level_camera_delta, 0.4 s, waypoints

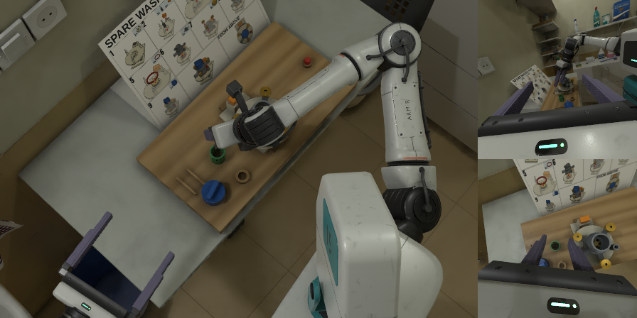R -68 1324 575, -35 87 35, 89 19 41, 56. L -215 1165 287, 52 7 85, 84 9 -53, 128. Camera 1493, -2 93 36, 100 2 0

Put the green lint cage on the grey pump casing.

R488561485528460492500 L500500500500500500500
